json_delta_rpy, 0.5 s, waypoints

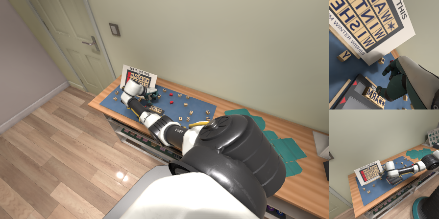R 498 -432 65, -32 -10 -94, 31 -95 0, 19, tips 15 23 124, 15 71 126, 6 43 71, -10 41 61, -22 40 56. Base. Head -47 52. Camera 47 -57 726, 41 -45 -79, -73 -68 1

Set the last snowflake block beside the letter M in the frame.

{"arm": {"position": {"x": 25.4, "y": -86.3, "z": -9.3}, "rotation": {"roll": 10.6, "pitch": -29.6, "yaw": 4.1}, "thumb": {"thumb_x": 0.6, "thumb_y": -0.6, "thumb_z": 0.1}, "index": {"index_x": 0.3, "index_y": -0.1, "index_z": 0.0}, "middle": {"middle_x": 0.0, "middle_y": 0.1, "middle_z": 2.8}, "ring": {"ring_x": 0.0, "ring_y": -0.1, "ring_z": 4.4}, "little": {"little_x": 0.1, "little_y": -0.4, "little_z": 3.4}}, "base": {"forward": 0.0, "left": -0.1, "turn_left": 0.0}}
